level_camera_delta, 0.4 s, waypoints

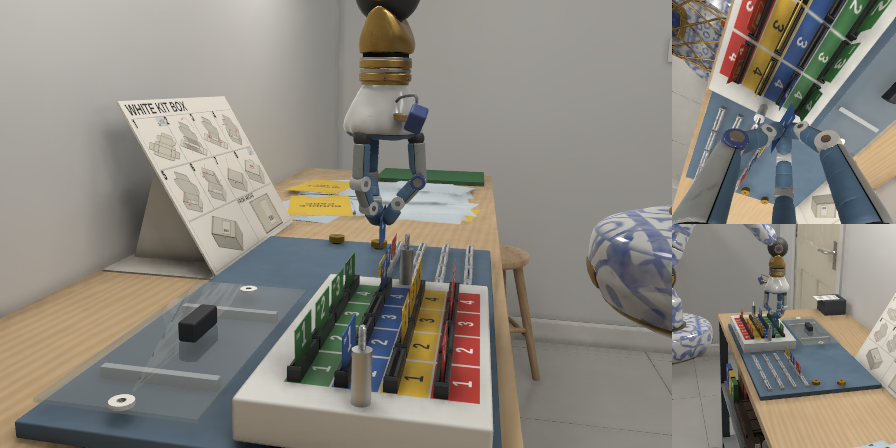R 55 151 756, 0 100 0, -98 0 21, 0, tips 0 -9 146, 5 3 146, -6 3 146. Base. Camera 298, 0 21 98, 100 -2 0

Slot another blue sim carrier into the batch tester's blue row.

R476509360499500500500t500510495i487492491m512493491 B500500500
